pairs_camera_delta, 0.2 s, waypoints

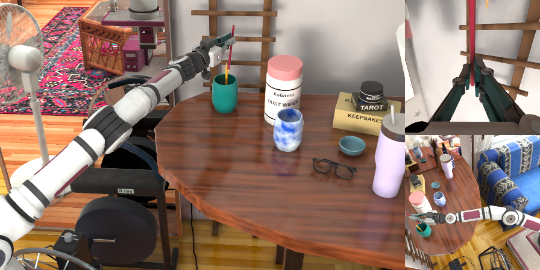R 87 -307 1714, 60 -46 65, -80 -34 50, 6. Camera 1058, -2 -80 -61

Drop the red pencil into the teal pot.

position x=-1 y=+1 z=+1 rotation rx=+1.2 ry=+0.1 rz=-0.4 grip=-6
